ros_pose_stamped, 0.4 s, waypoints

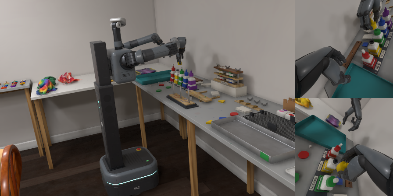R 610 97 207, 0 0 -100, 30 95 0, 28, tips 17 24 124, 25 68 125, 6 68 124, -13 42 56. L 605 352 235, 1 0 -100, -86 50 -1, 44, tips 17 -17 123, 26 -77 125, 6 -77 124, -13 -40 67. Base. Camera -482 -2172 669, 30 91 -29, 93 -34 -10
right_pose: {position: {x: 0.6103, y: 0.0967, z: 0.2066}, orientation: {x: 0.151, y: 0.988, z: -0.002, w: 0.001}}
right_gripper: {position: 0.0283}
right_thumb: {thumb_x: 0.0170, thumb_y: 0.0235, thumb_z: 0.1236}
right_index: {index_x: 0.0254, index_y: 0.0682, index_z: 0.1248}
right_middle: {middle_x: 0.0056, middle_y: 0.0684, middle_z: 0.1244}
right_ring: {ring_x: -0.0135, ring_y: 0.0419, ring_z: 0.0565}
left_pose: {position: {x: 0.6045, y: 0.3524, z: 0.2349}, orientation: {x: -0.498, y: 0.867, z: -0.003, w: 0.001}}
left_gripper: {position: 0.0437}
left_thumb: {thumb_x: 0.0170, thumb_y: -0.0166, thumb_z: 0.1232}
left_index: {index_x: 0.0263, index_y: -0.0769, index_z: 0.1250}
left_middle: {middle_x: 0.0056, middle_y: -0.0767, middle_z: 0.1245}
left_ring: {ring_x: -0.0131, ring_y: -0.0404, ring_z: 0.0668}
base: {forward: 0.0000, left: 0.0000, turn_left: 0.000}

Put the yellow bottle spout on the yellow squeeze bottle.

right_pose: {position: {x: 0.6200, y: 0.1426, z: 0.1718}, orientation: {x: 0.136, y: 0.991, z: 0.002, w: 0.004}}
right_gripper: {position: 0.0137}
right_thumb: {thumb_x: 0.0179, thumb_y: 0.0341, thumb_z: 0.1217}
right_index: {index_x: 0.0255, index_y: 0.0627, index_z: 0.1237}
right_middle: {middle_x: 0.0056, middle_y: 0.0632, middle_z: 0.1226}
right_ring: {ring_x: -0.0133, ring_y: 0.0419, ring_z: 0.0564}
left_pose: {position: {x: 0.6048, y: 0.3518, z: 0.2349}, orientation: {x: -0.498, y: 0.867, z: -0.003, w: 0.001}}
left_thumb: {thumb_x: 0.0171, thumb_y: -0.0167, thumb_z: 0.1232}
left_index: {index_x: 0.0261, index_y: -0.0770, index_z: 0.1249}
left_middle: {middle_x: 0.0056, middle_y: -0.0767, middle_z: 0.1244}
left_ring: {ring_x: -0.0132, ring_y: -0.0404, ring_z: 0.0663}
